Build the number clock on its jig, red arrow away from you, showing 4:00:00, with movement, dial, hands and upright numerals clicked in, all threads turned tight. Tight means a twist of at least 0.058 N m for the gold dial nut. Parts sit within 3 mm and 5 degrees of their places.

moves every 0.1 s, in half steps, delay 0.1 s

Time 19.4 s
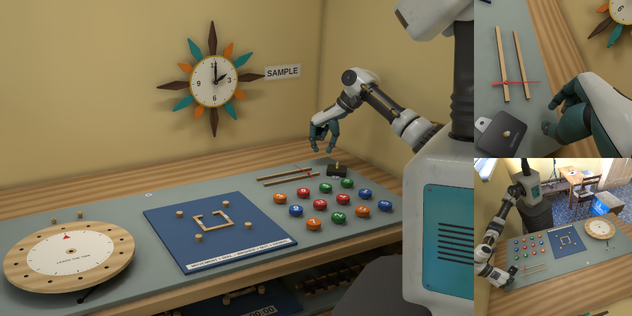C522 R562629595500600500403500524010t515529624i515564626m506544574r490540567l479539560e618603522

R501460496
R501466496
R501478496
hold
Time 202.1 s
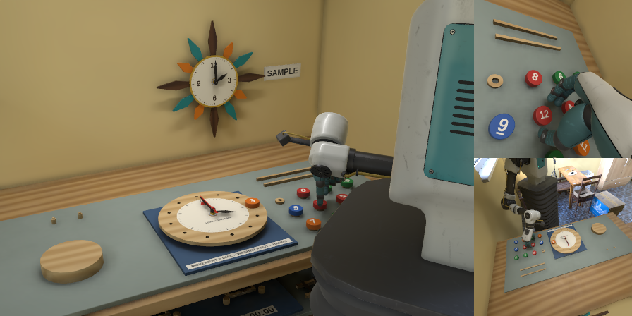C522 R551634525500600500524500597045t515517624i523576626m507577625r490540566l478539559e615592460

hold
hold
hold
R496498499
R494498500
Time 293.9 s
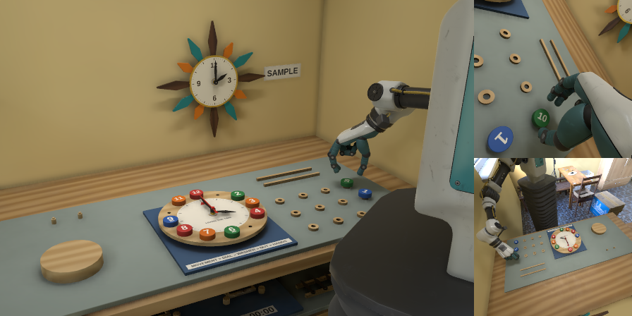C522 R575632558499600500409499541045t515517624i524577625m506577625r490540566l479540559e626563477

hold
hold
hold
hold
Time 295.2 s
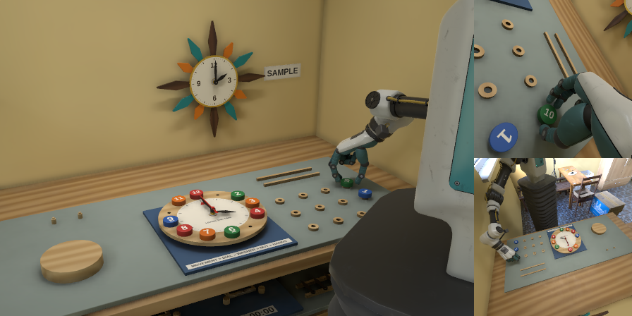C522 R574638558500600500409500541031t515524624i524570625m506569626r490540566l479540559e622567477

Rt500505499i499500500m500499499r500500498l500500499
Rt501511497i499498499m500498498r500500497l500500497
Rt501510498i499495499m500496499
R499494496t501509498i499494499m500494499r500500497
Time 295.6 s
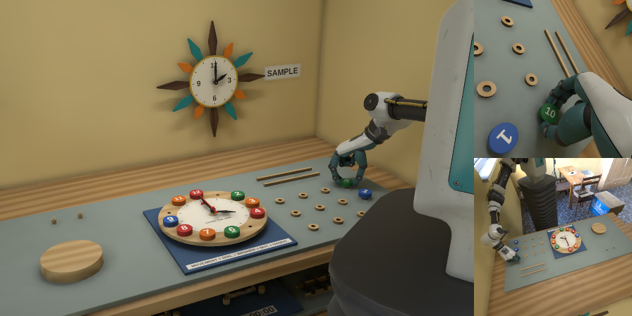C522 R574639558500600500409500541028t515527624i524570625m506569625r490540564l479540558e620568477

R499490496r500500497l501501498
R499480496i500494499l501501498
R497452497t500509498m500495498r500500497l501501498
R488430492502502501500l500500498
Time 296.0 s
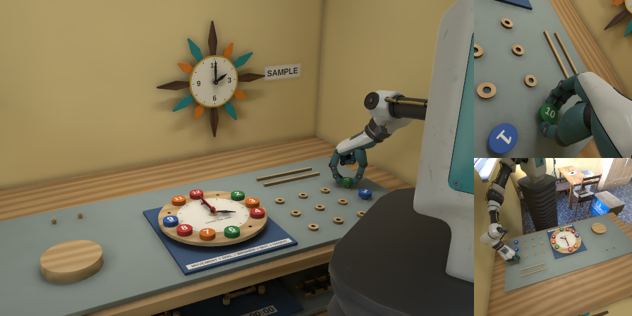C522 R574637558500600500409500541027t516527624i524569625m506568625r490540561l479540555e621567477

R458434478502508501500r500501497l500500498
R424454460500514500500
R402478451498516499500r500501498l500500498
R393490451500518500500
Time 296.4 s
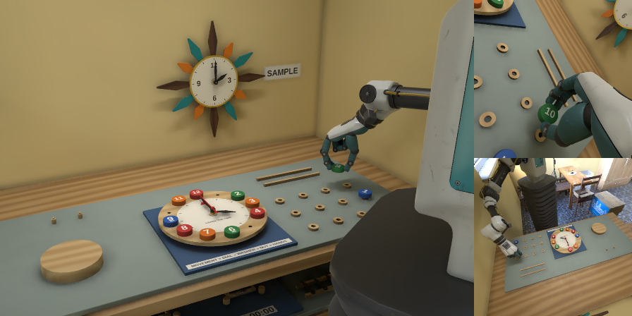C522 R564626554500600501412500547027t515527624i524569625m506568625r490541558l479541553e628562477

R389496450500520500500
R389496450500520500500r499501499l500501499
R389496450500520500500
R391498451502518501500
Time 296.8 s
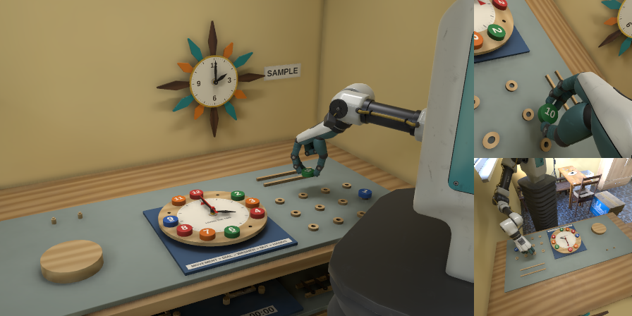C522 R543626544500600500418500558027t515527624i524569625m506568625r490542557l478541551e618576471

R392498449502518501500
R394498449501518498500
R393496451501520498500
R391496451500520500500
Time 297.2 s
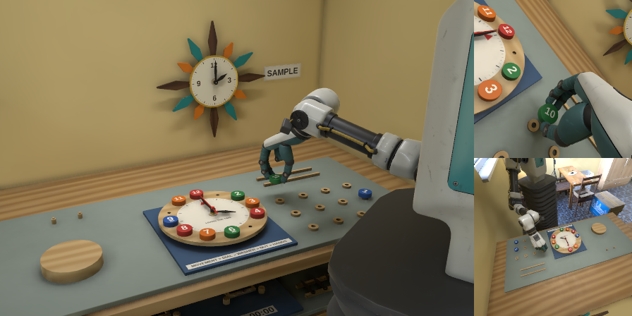C522 R522626535500600500427500568027t515527624i524569625m506568625r490542556l478542551e597590462

R394496449502518501500
R394496449502518501500
R396496450501518498500
R394496449501520498500
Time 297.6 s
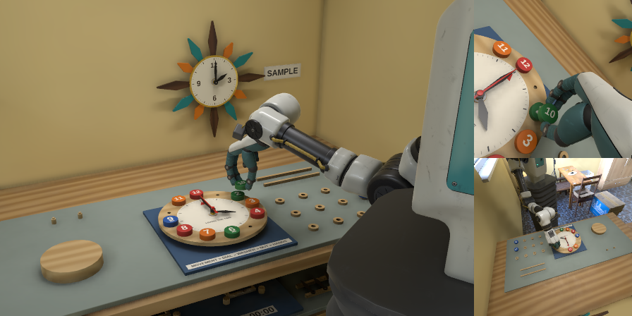C522 R500625525500600500436500577027t515527624i524569625m506568625r490542556l478542551e573594451

R394496449500520500500
R394498449502520501500
R393496451502518501500
R395496452502518501500
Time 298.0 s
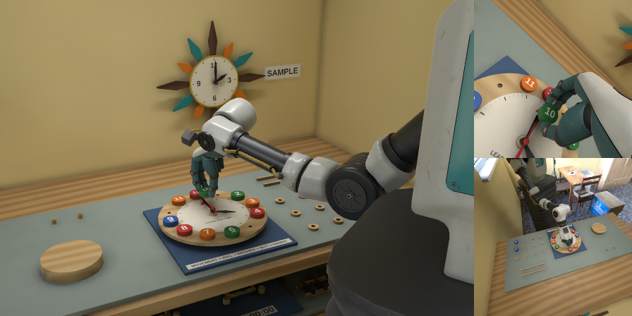C522 R479626516501600500447500585027t515527624i524569625m506568625r490542556l478542551e552589442

R405496454502516501500
R422498461500514500500
R453498474
hold
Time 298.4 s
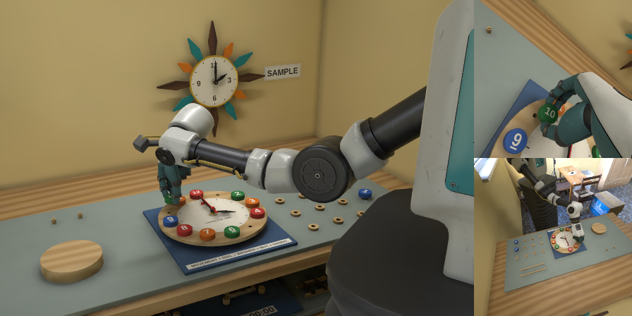C522 R461626508501600500456500590027t515527624i524569625m506568625r490542556l478542551e537579437

R501498496502502501500
hold
hold
hold
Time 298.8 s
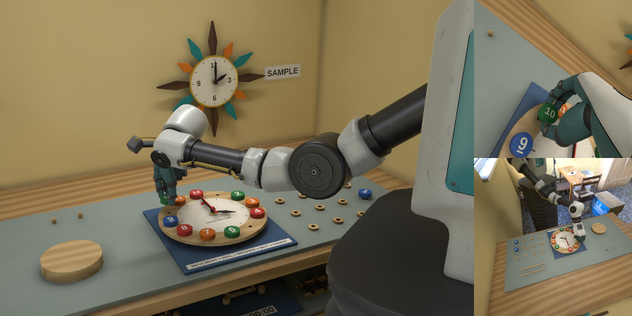C522 R460626507500600501457499590027t515527624i524569625m506568625r490542556l478542551e535577437

Ri499494499m500496499r500501499
hold
R502498499
hold
hold
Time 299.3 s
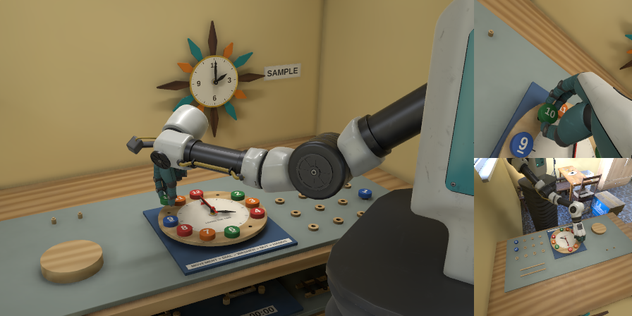C522 R460626507500600501457500590027t515527624i524569625m506568625r490543556l478542551e535578437

R501496498
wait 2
R503506497500496500500
R503516497498492501500
R503522497
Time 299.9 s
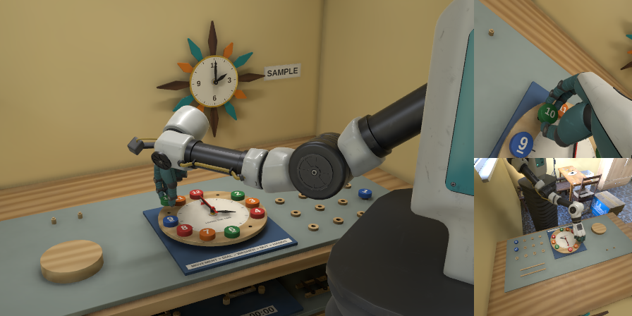C522 R460627507501600500456500590027t515527624i524569625m506568625r490543556l478542551e535578437

R501518498
R501512496
R501506496
R501504496
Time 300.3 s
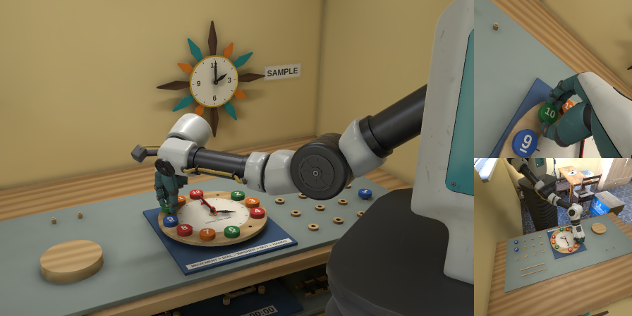C522 R460631507500600500454500589027t515527624i524569625m506568625r490543556l478542551e536578437

R501506496
R501502498
hold
hold
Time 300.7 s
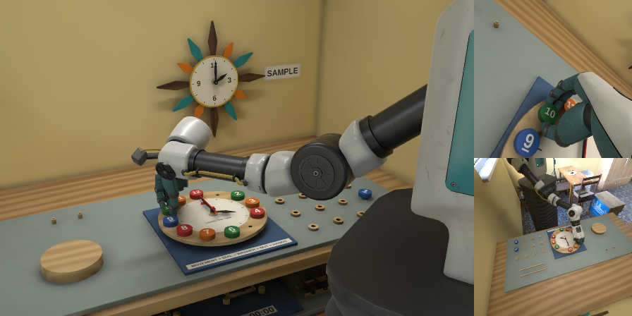C522 R461632507500600499454500589027t515527624i524569625m506568625r490543556l478542551e536578437

hold
Rt501505499i499497499m500498499
Rt501500500i500499500m500499500
Rt500498500i500502500m500502500
Rt500496500i500504500m500505500
Ri500504500
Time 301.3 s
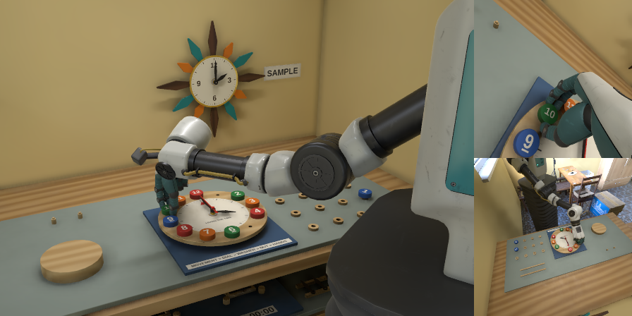C522 R461632507500600499454500589029t516525624i524570625m506568625r490543556l478542551e536578437

hold
Rt500498500i500501500r500498504l500499504
Rr500499504l500499503
R501494496r500498507l501498506
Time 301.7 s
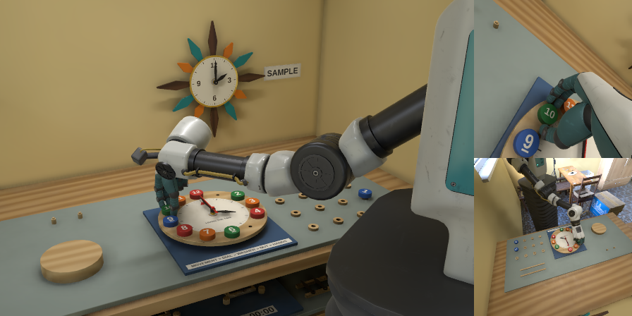C522 R461632507500600500454500589036t515522624i524574625m506573625r490542556l478541551e536578437

R501490496l500500503
R501482496r500500504l500500503
R501476498r500500502l500500502
R501476498r500500502
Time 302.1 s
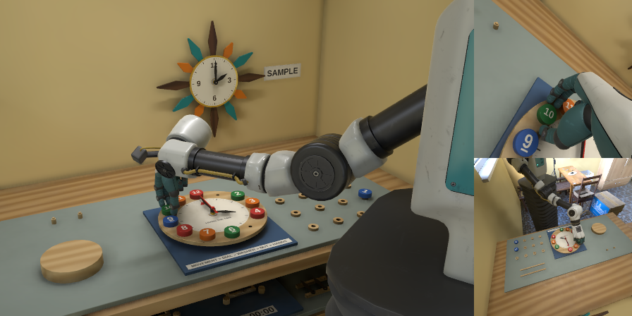C522 R461631507500600500454500589037t515521624i524574625m506573625r490540563l478540557e536578437

Rr500500502
R501492496500498500500r500500502l501500501
hold
hold
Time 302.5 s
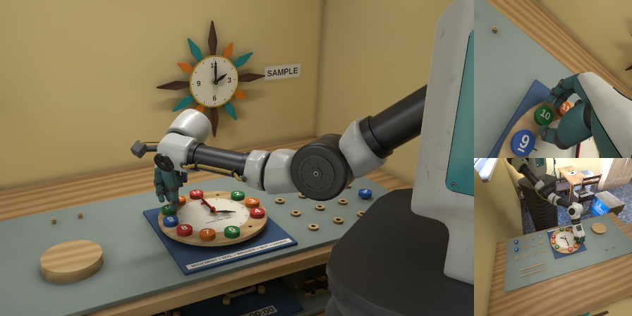C522 R460628507500600499454500589037t515521624i524574625m506573625r490541566l478540558e536578437

R507496483495500496500l500499501
R513494470489500495500
R513494468489500495500
R510496478493500496500
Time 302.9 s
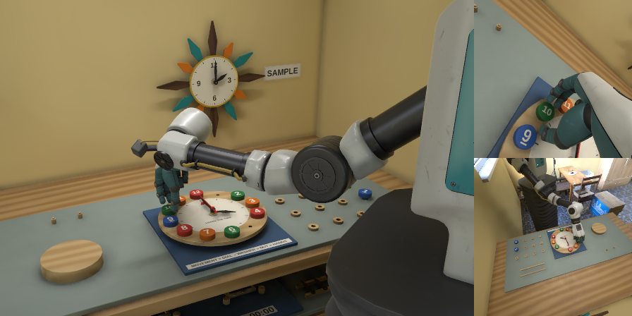C522 R462628505502600496453504588037t515521624i524574625m506573625r490541566l478539560e536579436

R506502487
R502506492498500499500
R501512496
R501516498
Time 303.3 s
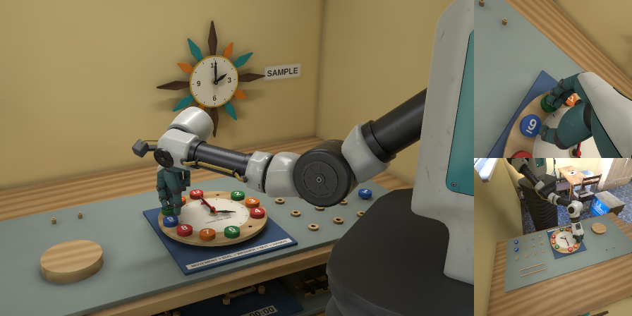C522 R463629502503600492453508588037t515521624i524573625m506573625r490540566l478539560e537580435

R501522496m500501500
R502526494
R504524495m501503501
R504520493i501504501
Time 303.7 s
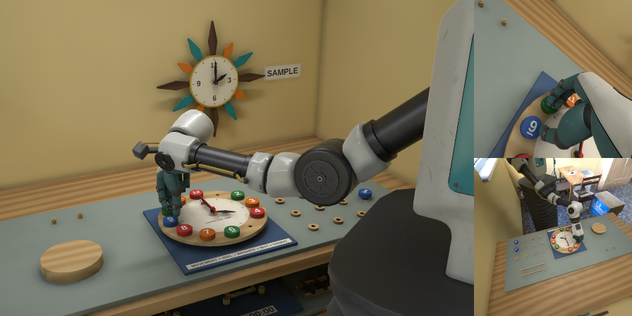C522 R463630502502600494453506588035t515521624i523571624m506571624r490540566l478539560e537580435

R504500493m501504502
R504480493i501505502m501505502
R502478494
R499482498i500500501m500501500
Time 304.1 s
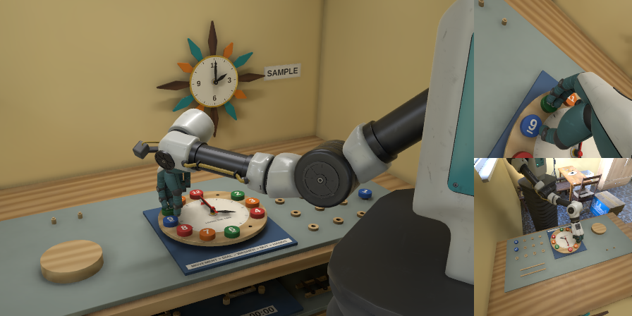C522 R463629502503600493453508588038t515521624i524574625m507574626r490540566l478539560e537580435

R501490496i499498499m499499499
Rm499498499
Ri500499499
R518496503500504500500t500496500i500503500m500503500
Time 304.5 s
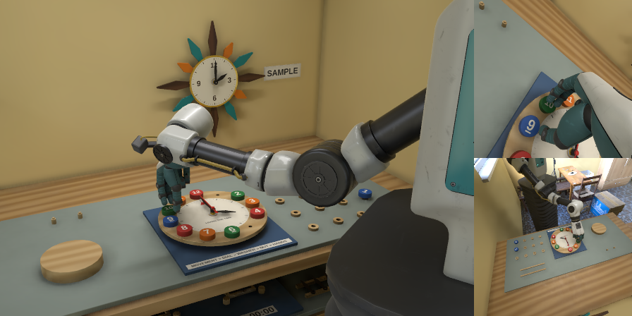C522 R463627502503600492453508588038t515521624i523573625m506574625r490540566l478539560e537580435

R550494514500512500500m500503500
R582494525502518501500i500503500
R603496531502522501500
R609496533502522501500
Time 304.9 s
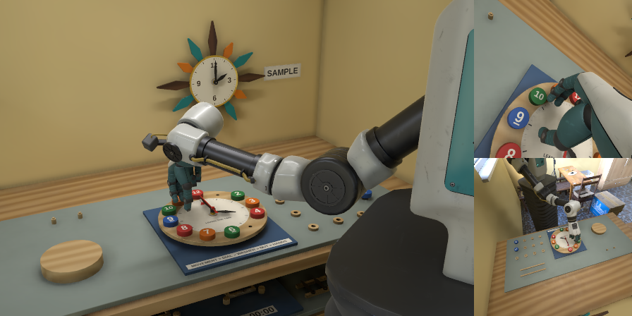C522 R471627504502600492459508591044t515517624i524576625m506577625r490540566l478539560e542585435

R611496533502524499500
R611496535502524499500
R609498533502524499500
R611498533502524501500
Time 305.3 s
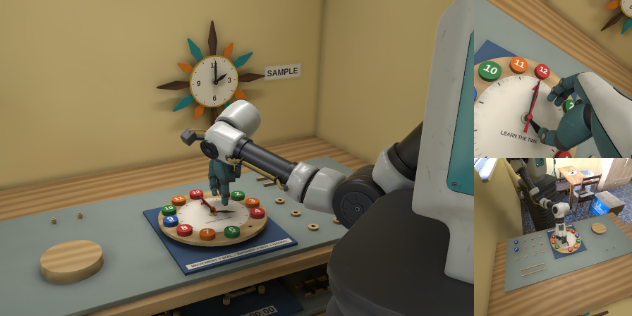C522 R493626511501600493474507596045t515517624i524577625m506577625r490540566l478539560e556593437

R611496533502524501500
R611496535502524499500
R611496533502524499500
R609496533502524499500
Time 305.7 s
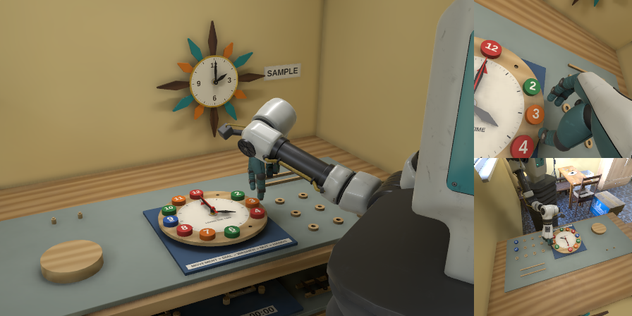C522 R515627519500600495491505599045t515517624i524577625m506577625r490540566l478539560e572598442

R611496533502524499500
R609496535502524499500
R611496533502524499500
R611496533502524499500
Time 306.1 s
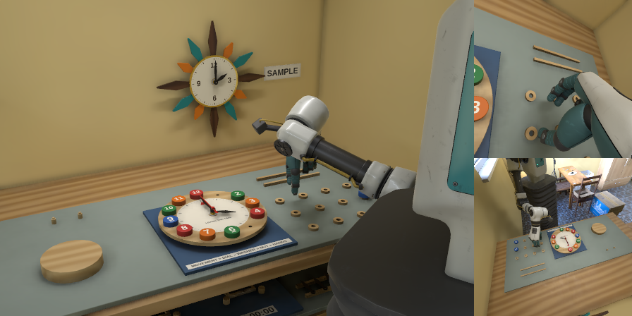C522 R537627526499600496507504600045t515517624i524577625m506577625r490540566l478539560e592598449

R609496533502524499500
R609496535502524499500
R609496535502524499500
R609498535502524499500
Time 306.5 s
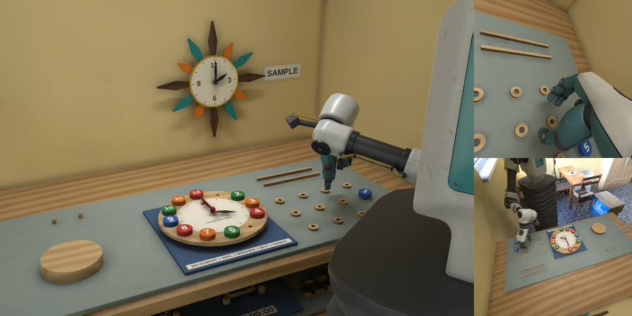C522 R559627533499600498523502597045t515517624i524577625m506577625r490540566l478539560e614591457

R607502532502524499500
R586516526502520499500
R553538517500512500500
R523542507500506500500
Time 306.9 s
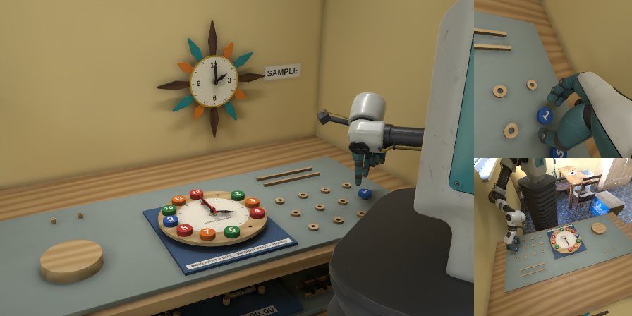C522 R579628540500600500538500592045t515517624i524577625m506577625r490540566l478539560e632576464

R506524500
R499504498
hold
hold
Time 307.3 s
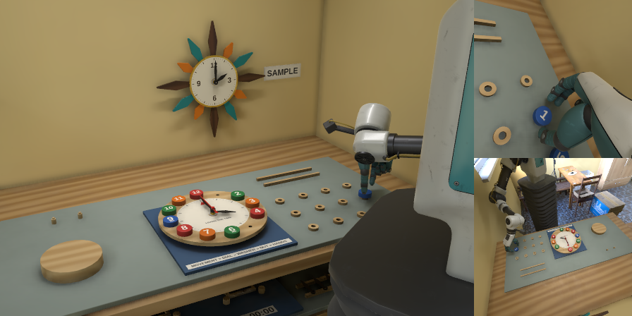C522 R582634541499600500541501591045t515517624i524577625m506577625r490541566l478539560e632578462

hold
hold
R498498499
R496496501
hold
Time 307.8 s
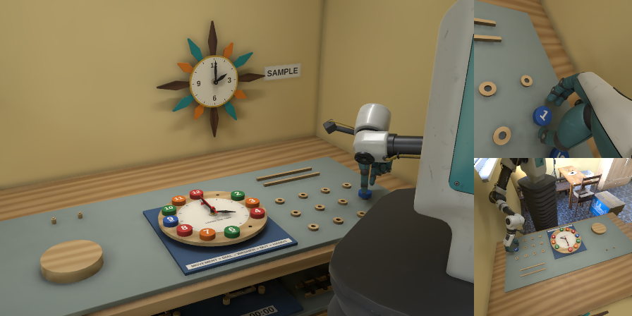C522 R582634541499600500540501591045t515517624i524577625m506577625r490541566l478539560e632578462

R498496499
hold
hold
R499506498t500506500i500494500m500494500
R499516498t500512500i500488500m500488500
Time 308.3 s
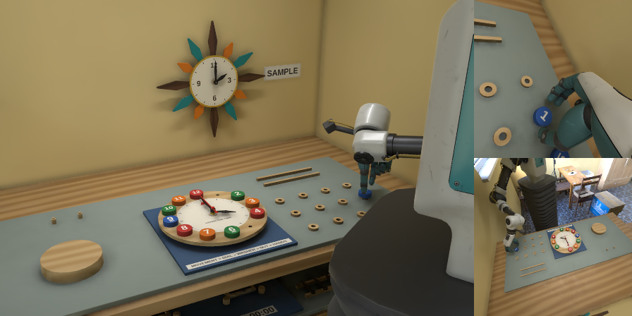C522 R582634541499600500540500591045t515517624i524577625m506577625r490541566l478539560e631578462

R497522497500502500500
R496520499t500504500i500499500m500499500r500500499l501500499
R496512499t500506499i500499499m500499499r500500497l501501498
Rt501506499l501500497
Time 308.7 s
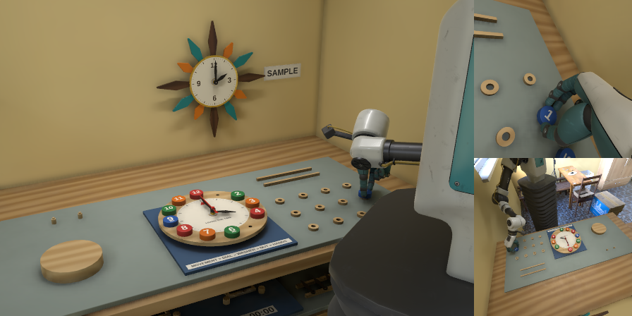C522 R582638541499600500541500591029t515525624i524568625m506569625r490540566l479539559e629581460

R500500500501500498500t501508498i499495499m500495498r500500497
Rt501509498m500495499r500500497l500500498
Rt501510498m500495499r500500497l500500498
Rt501511498i499495499m500495499r500500497l501501498
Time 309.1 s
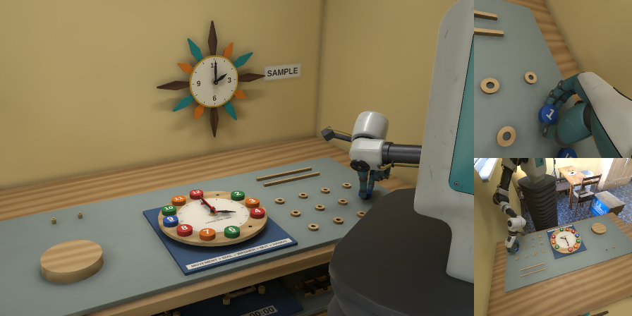C522 R582638541500600500541500591027t515526624i524568625m506568625r490540562l479539556e628582459

R499494498r500500497l501501498
R499482498
R494454498500498500500r500501497l500500498
R482428497500494500500
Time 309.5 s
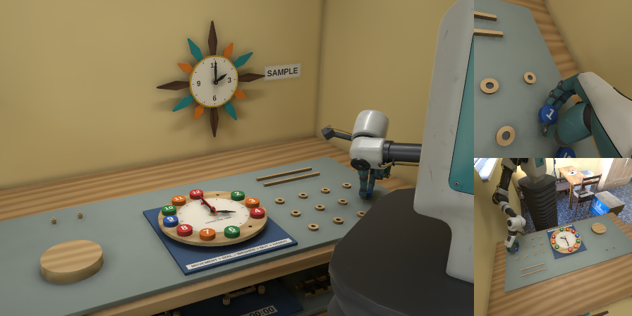C522 R582637541500600500541500591027t515526624i523568625m506568625r490540559l479540554e628582460

R446434493500482500500m500494498l500501498
R410456487500470500500
R383480486500462500500r500501499l500501499
R375492486500458500500
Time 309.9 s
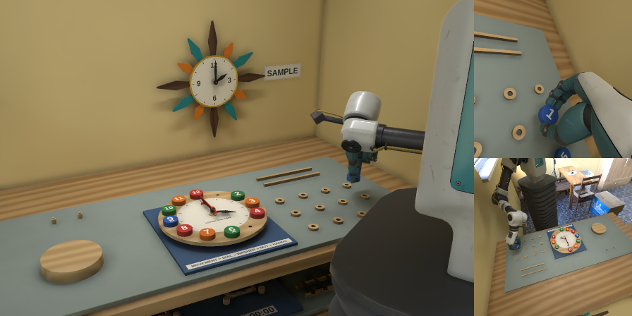C522 R570626540500600500528500596027t515526624i523568625m506568625r490541557l479541552e627580463

R373498485500458500500
R375498486500458500500t501511497r499501499l500501499
R377496486500458500500
R378496484500456500500
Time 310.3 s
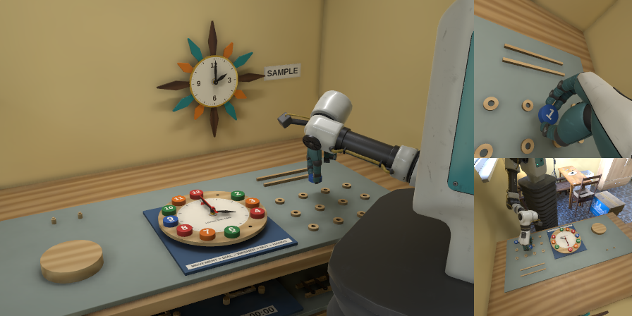C522 R546626537500600500500500600027t515526624i523568625m506568625r490542556l478542551e605592457

R376498484499456502500
R378498484501458502500
R378496484502458501500
R378496484502458501500
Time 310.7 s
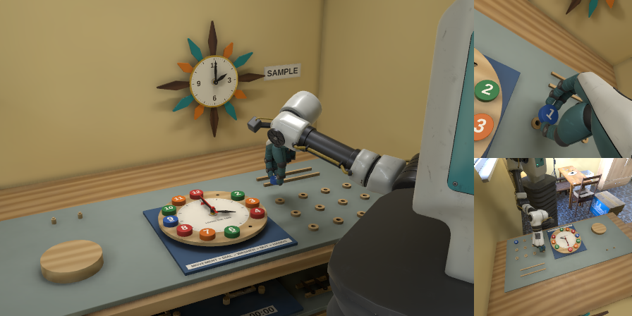C522 R521626535500600500471500596027t515527624i523568625m506568625r490543556l478542551e585595454

R380496485500458500500
R382496483499458502500
R392496486499462502500
R408498487499468502500
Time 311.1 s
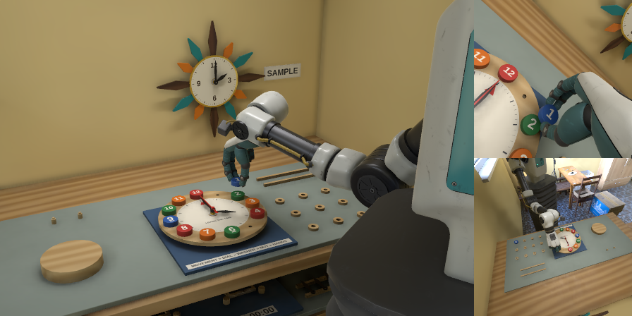C522 R497626532500600500445501583027t515527624i523568625m506568625r490543556l478542551e565590453

R444498491502480501500
R477496493
hold
hold
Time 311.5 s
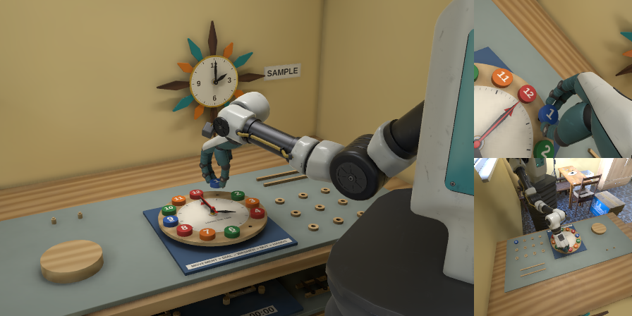C522 R487626531500600500435500576027t515527624i523568625m506568625r490543556l478542551e556585453

hold
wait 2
R503498497
hold
hold
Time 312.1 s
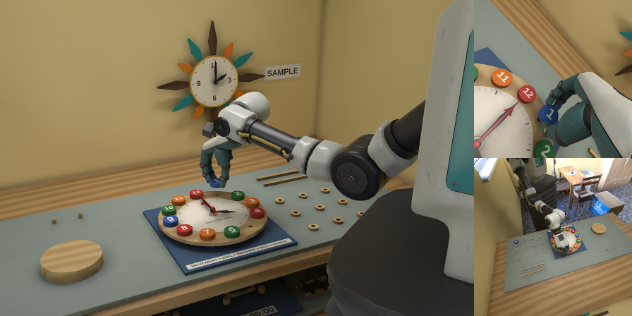C522 R487626531500600500435500576027t515527624i523568625m506568625r490543556l478542551e556585453

hold
R501504496
R501512496
R501518496
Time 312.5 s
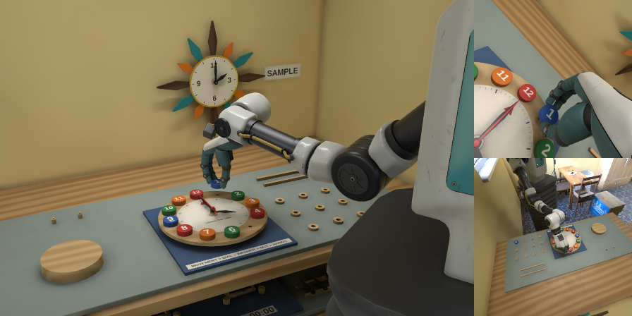C522 R488627531500600500435500576027t515527624i523568625m506568625r490543556l478542551e556586453

R501516496
R501512496499500502500
R501506496
R501504498
